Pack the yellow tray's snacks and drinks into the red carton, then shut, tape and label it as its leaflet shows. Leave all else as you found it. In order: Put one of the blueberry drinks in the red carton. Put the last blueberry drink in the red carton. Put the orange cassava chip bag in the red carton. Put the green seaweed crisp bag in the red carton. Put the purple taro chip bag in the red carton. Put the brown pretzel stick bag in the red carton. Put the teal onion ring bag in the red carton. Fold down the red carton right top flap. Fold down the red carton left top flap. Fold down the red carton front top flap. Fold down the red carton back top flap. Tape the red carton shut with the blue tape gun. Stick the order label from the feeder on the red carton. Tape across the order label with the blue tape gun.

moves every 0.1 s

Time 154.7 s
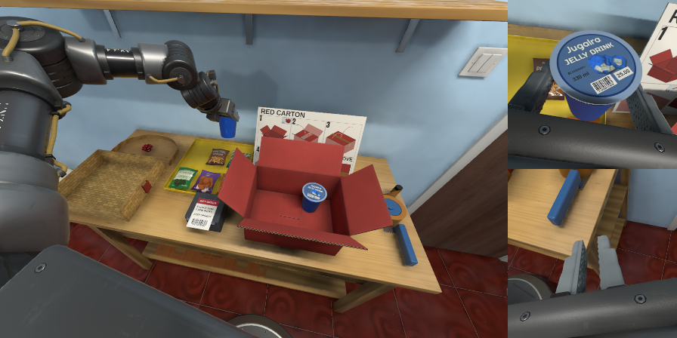C546 R649630274478562575596500528014e650546174 L477596405521574564595500468075e407527338 E520546

L541498460499504500500e527487505
L540499460499503500500e530488505
L540500461500503500500e536490506
L540503461500503500500e538491505
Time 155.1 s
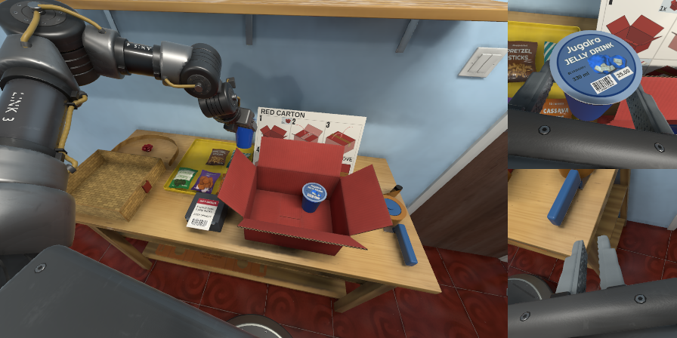C546 R649630274478562575596500528014e650546174 L493596389524574562593500464075e419522340 E520546

L540504460500503500500e542491504
L539506461500503500500e544493503
L539510462500503500500e548495502
L538516463500503500500e551500501
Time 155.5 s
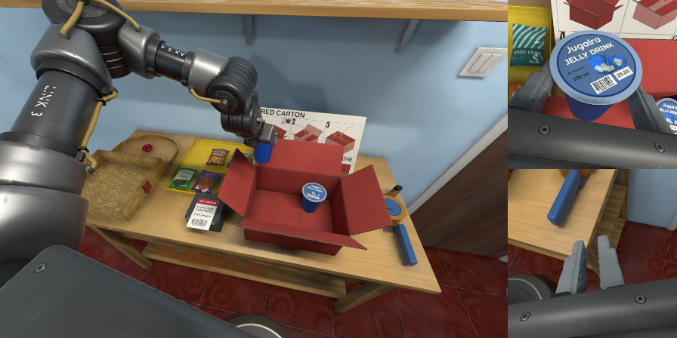C546 R649630274478562575596500528014e650546174 L509599374527574561592500460075e437519342 E520546

L536521464500503500500e551506500
L531530468500503500500e549515500
L525537474e543523501
L516545484500501500500e533533504
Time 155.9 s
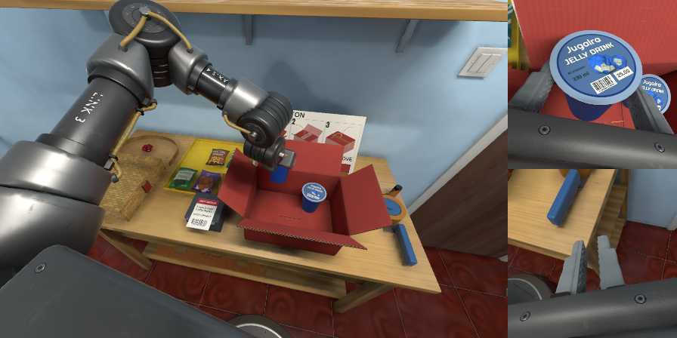C546 R649630274478562575596500528014e649546174 L522611361529574560590500457075e457524342 E520546

L508551492e521540506
L502555497e511544507
L500554498e507546506
L499550499e502543504
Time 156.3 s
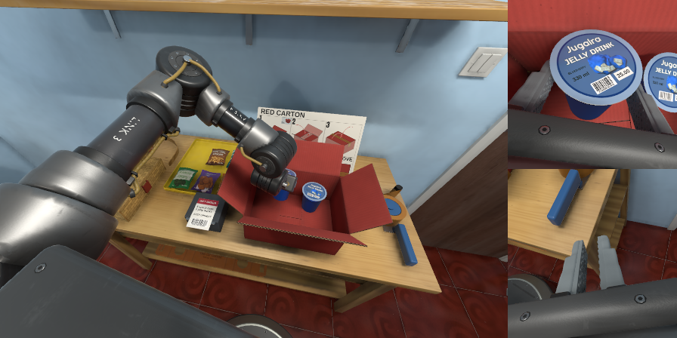C546 R649630274478562575596500528014e650546174 L525632358529574560590500456075e464542344 E520546

L499547500e501539503
L499536501e499530502
L498527501500500500525e499521501
L498524500
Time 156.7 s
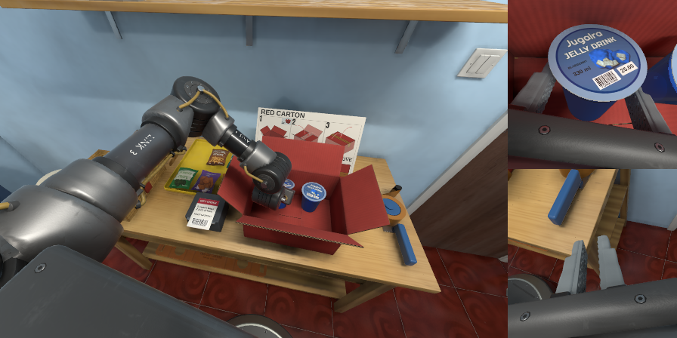C546 R649630274478562576596500528014e650546175 L525646359530573562590500457071e465554346 E520546

hold
L498503502
R499499500
R500499498
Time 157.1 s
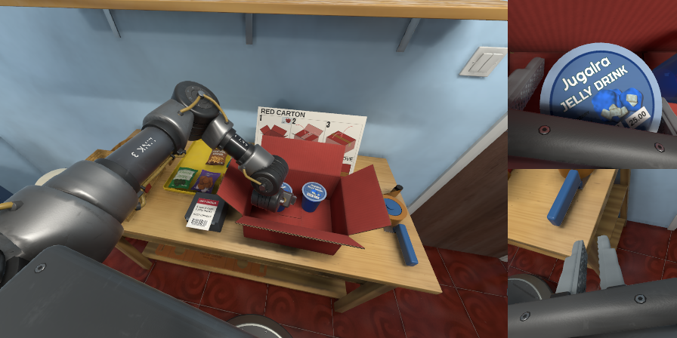C546 R649629274478562575596500528014e650546174 L525649358529574560590500456100e465556345 E520546

hold
hold
hold
hold
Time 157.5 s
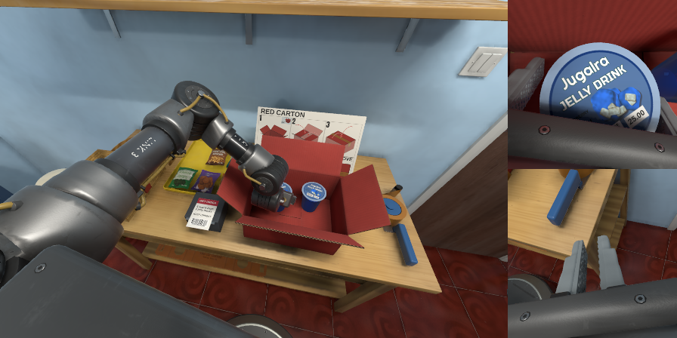C546 R649629274478562575596500528014e650546174 L525649358529574560590500456100e465556345 E520546

hold
L498481497
L497463494
L497450494e501459498
